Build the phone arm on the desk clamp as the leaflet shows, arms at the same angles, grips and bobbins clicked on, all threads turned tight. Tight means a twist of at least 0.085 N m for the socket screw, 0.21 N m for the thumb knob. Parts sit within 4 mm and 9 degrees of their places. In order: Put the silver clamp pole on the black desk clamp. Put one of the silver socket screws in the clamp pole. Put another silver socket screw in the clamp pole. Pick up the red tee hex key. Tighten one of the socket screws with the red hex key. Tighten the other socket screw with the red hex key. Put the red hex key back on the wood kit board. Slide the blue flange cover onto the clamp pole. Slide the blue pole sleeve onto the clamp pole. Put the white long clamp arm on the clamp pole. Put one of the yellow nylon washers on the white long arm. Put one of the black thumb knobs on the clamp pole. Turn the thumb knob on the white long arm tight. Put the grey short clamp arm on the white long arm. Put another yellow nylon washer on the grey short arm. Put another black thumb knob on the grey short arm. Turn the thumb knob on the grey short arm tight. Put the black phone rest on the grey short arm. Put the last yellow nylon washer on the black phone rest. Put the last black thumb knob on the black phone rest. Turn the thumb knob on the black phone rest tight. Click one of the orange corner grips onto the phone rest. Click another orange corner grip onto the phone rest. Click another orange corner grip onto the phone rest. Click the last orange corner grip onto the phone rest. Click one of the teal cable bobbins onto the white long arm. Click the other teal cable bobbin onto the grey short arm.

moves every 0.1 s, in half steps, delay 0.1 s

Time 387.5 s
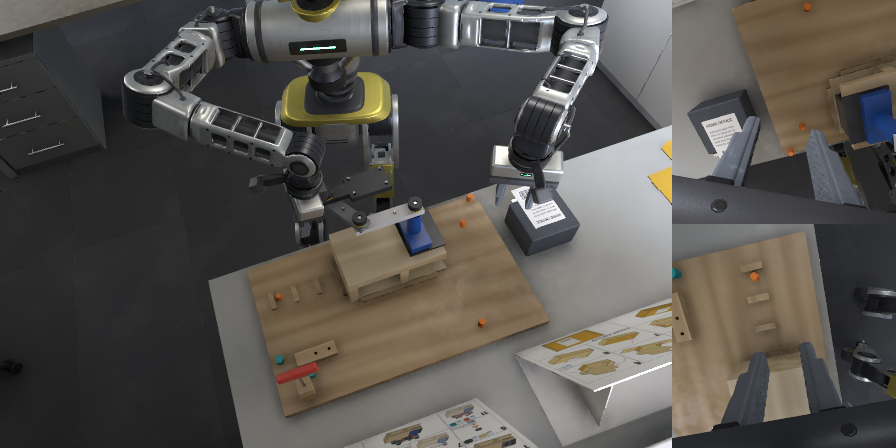C557 R453726383480598494468499595028e399654410 L558706381500600500402500520042e590664443

R452574449493502516500
R455578455495502514500
R457584464495502511500
R461586474
R468582484497500503500
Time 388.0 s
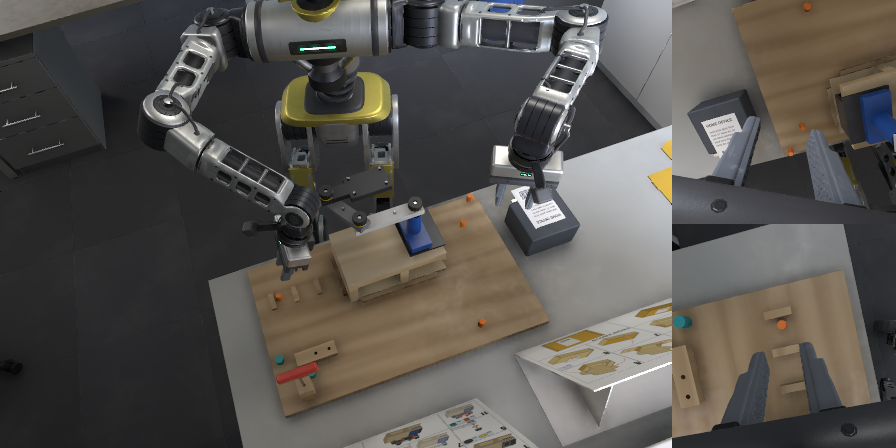C557 R440747370466594490470500595028e401665407 L557706381500600500402500520042e590664443

R476574491499500501500
R486558495
R491538497
R499518499
hold
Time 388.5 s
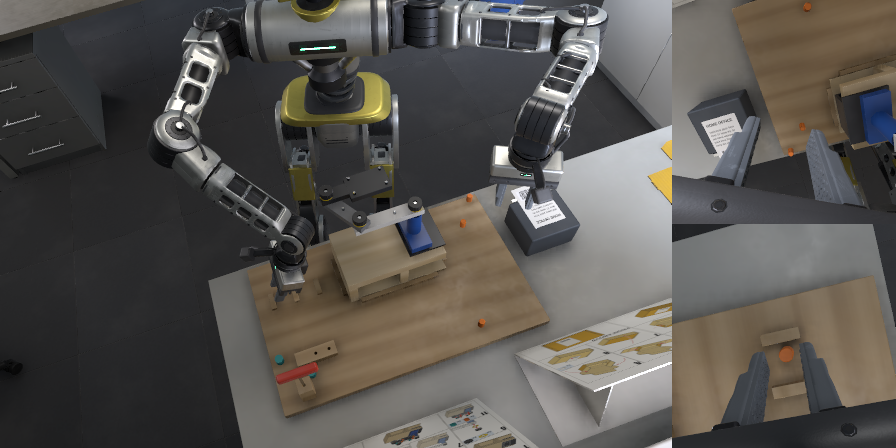C557 R434765368465593489470500595028e402676406 L557706381500600500402500520042e590664443

hold
hold
R500510500
R500522500501500499500
R501528501
R500524500
